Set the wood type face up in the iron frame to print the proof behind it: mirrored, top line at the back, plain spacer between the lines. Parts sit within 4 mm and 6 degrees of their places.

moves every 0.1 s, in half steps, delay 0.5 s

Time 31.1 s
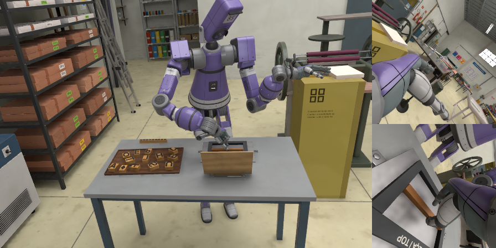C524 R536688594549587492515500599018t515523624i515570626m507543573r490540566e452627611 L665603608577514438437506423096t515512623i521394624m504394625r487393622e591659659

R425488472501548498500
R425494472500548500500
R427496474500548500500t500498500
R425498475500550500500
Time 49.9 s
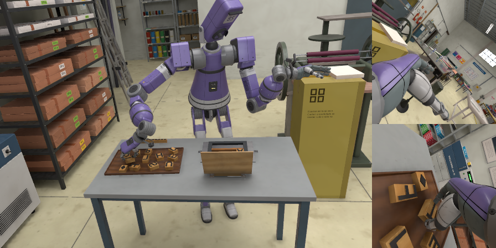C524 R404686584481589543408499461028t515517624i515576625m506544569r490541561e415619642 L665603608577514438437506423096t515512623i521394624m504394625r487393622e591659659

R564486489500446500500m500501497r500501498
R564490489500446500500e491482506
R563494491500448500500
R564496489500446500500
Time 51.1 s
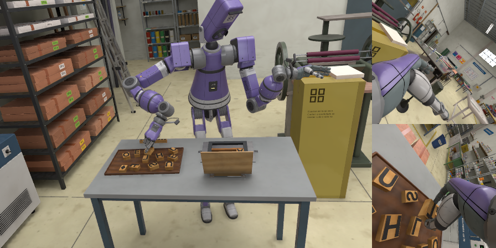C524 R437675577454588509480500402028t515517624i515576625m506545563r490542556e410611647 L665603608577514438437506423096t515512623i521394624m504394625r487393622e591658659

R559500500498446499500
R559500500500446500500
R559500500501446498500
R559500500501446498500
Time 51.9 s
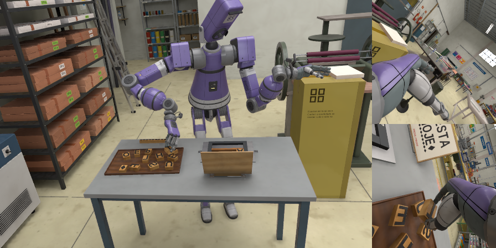C524 R464675575461588473558500418028t515517624i515576625m506545563r490542556e409608648 L665603608577514438437506423096t515512623i521394624m504394625r487393622e591658659

R559500505500444500500
R556500506500446500500
R556500506500446500500
R556502506500446500500e520496455
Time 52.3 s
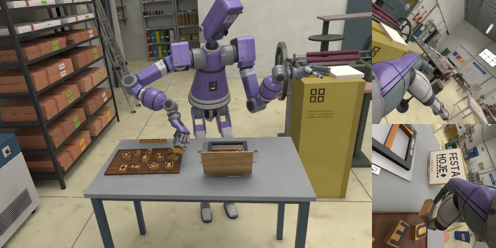C524 R478675575477588459587500451028t515517624i515576625m506545563r490542556e410608646 L665603608577514438437506423096t515512623i521394624m504394625r487393622e591658659

R558500507500444500500
R558500507502446501500
R558500509502446501500
R558500509501444498500t500514498r500501500
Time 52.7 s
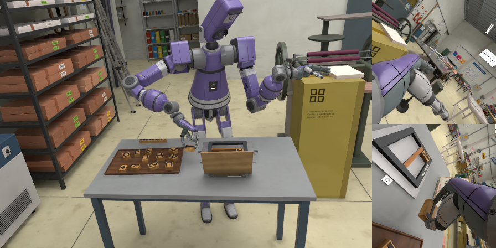C524 R490675576492588453599500484028t515517624i515576625m506545563r490542556e412609640 L665603608577514438437506423096t515512623i521394624m504394625r487393622e591658659

R557500508501446498500
R558500509500446500500
R560500510500444500500
R560502510500446500500
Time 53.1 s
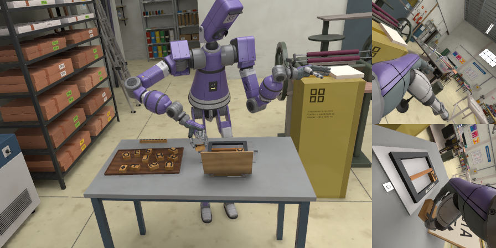C524 R503675577511588454597501525028t515517624i515576625m506545563r490542556e418610629 L665603608577514438437506423096t515512623i521394624m504394625r487393622e591659659

R559508512500446500500
R559512512500446500500
R557516511500448500500e578514453
R556520510500450500500e582510458
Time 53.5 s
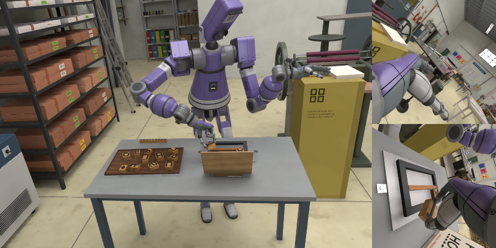C524 R518675580530588464576500565028t515517624i515576625m506545563r490543556e429615620 L665603608577514438437506423096t515512623i521394624m504394625r487393622e591659659

R550522511500454500500
R546524511499462502500
R532526509499472502500
R521522504500482500500
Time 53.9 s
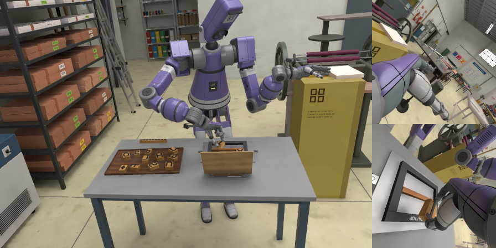C524 R531678583542588479544500590028t515517624i515576625m506545563r490543556e444619610 L665603608577514438437506423096t515512623i521394624m504394625r487393622e591659659

R511514502500490500500
hold
hold
R499510494
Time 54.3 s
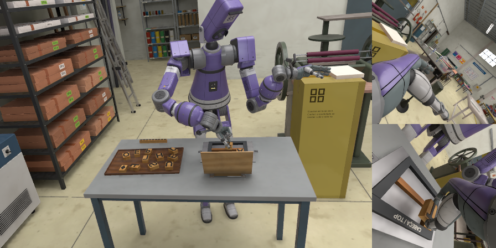C524 R540682586546588491518500598028t515517624i515576625m506545563r490543556e460622604 L665603608577514438437506423096t515512623i521394624m504394625r487393622e591659659

R498520492
R500524493
R499522497
R500516500
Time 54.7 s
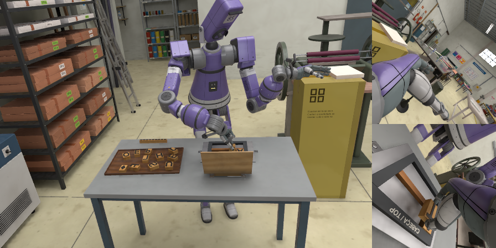C524 R542685586546588494512500599028t515517624i515576625m506545563r490543556e463623604 L665603608577514438437506423096t515512623i521394624m504394625r487393622e591659659

R501508498
R503502495
R505500496t500510499i501490499
R504500498t500503500i500496500
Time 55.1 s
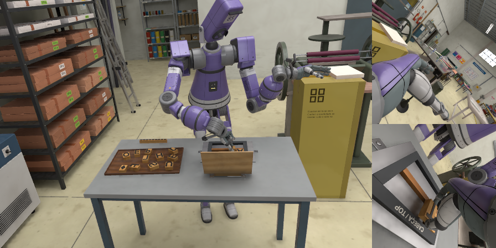C524 R542689585546588494512500599028t515517624i515576625m506545563r490543556e465625605 L665603608577514438437506423096t515512623i521394624m504394625r487393622e591659659

Rt500499500i500501500
R500502500t500498500
Rt500498500i500501500
Rt500497500i500502500
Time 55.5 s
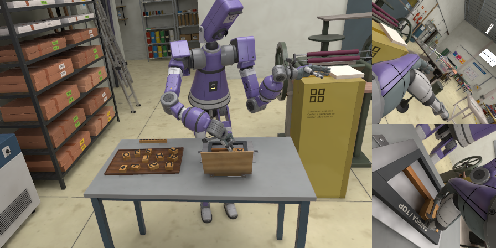C524 R542690584546588494512500599028t515517624i515576625m506545563r490543556e466625605 L665603608577514438437506423096t515512623i521394624m504394625r487393622e591659659

Rt500497500i500503500
Rm500500501r500499501
Rm500499505r500498505
R500498500m500498507r500499505
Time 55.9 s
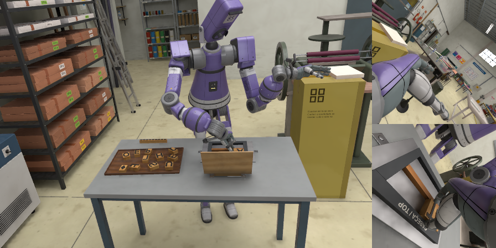C524 R543690584546588494512500599031t515515624i514578626m506545563r490543556e467625605 L665603608577514438437506423096t515512623i521394624m504394625r487393622e591659659

R500484500502500501500m500499507r500499505
R498470499m500500506r500499505
R491458499500502500500m500501504r500499505e477478492
R481454497500506500500e463474495
